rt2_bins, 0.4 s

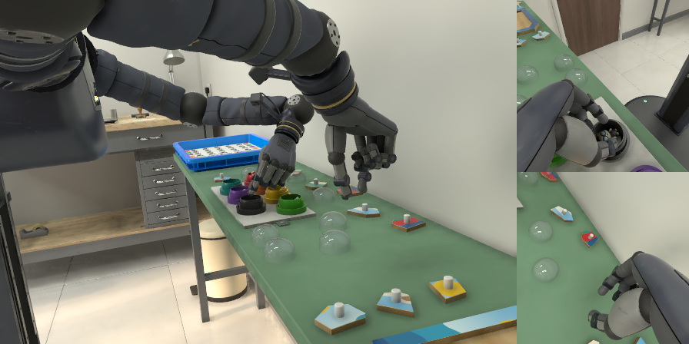R 471 -310 137, 0 0 -100, 91 42 0, 12, tips 15 28 124, 15 66 125, 7 44 74, -10 41 66, -21 39 60. L 419 45 60, -53 16 -83, 29 96 0, 12, tips 15 -28 124, 15 -66 126, 6 -43 73, -10 -40 66, -21 -39 59. Base. Camera 179 -829 301, 27 94 -22, 95 -30 -8

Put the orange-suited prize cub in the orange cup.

0 128 128 128 128 128 128 221 128 128 128 128 128 128 128 128 128 128 128 128 128 128 128 152 175 131 121 106 149 185 128 136 128 128 120 128 128 128 128 128 128 128 128 128 128 128 128 128
